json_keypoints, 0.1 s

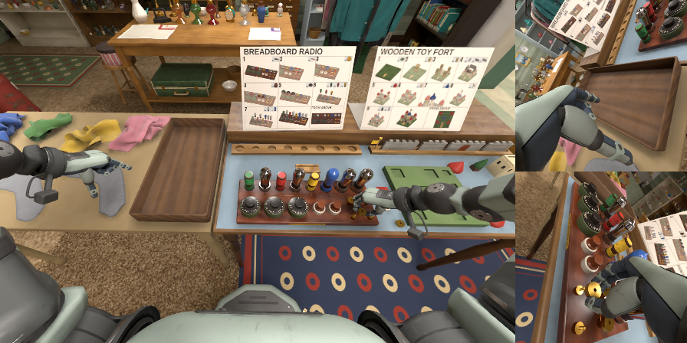R 394 -318 837, 1 0 -100, 61 79 1, 17, tips 12 24 104, 20 55 106, 5 52 104, -9 36 46. L 402 387 975, 0 0 -100, -86 50 0, 61, tips 12 11 103, 13 -89 104, 5 -36 62, -9 -34 55. Base. Camera 126 8 1397, 59 1 -80, 2 -100 0
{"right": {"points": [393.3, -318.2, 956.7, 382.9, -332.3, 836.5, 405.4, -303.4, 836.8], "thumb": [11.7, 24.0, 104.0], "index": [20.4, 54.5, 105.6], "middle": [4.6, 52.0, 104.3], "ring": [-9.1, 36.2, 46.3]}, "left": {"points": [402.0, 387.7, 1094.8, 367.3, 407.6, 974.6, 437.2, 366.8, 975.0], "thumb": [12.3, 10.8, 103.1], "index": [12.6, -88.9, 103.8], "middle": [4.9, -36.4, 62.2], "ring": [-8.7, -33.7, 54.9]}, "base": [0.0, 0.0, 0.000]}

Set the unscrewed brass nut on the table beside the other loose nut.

{"right": {"points": [391.4, -343.1, 964.6, 382.9, -350.0, 844.7, 399.5, -335.9, 844.6], "thumb": [14.7, 37.0, 101.0], "index": [18.7, 44.7, 102.6], "middle": [5.7, 49.0, 104.3], "ring": [-9.1, 36.3, 46.3]}, "left": {"points": [401.7, 387.8, 1095.0, 366.8, 407.6, 974.8, 437.1, 366.7, 975.2], "thumb": [12.4, 10.8, 103.2], "index": [12.6, -89.8, 103.7], "middle": [4.9, -36.4, 62.3], "ring": [-8.7, -33.7, 54.6]}}
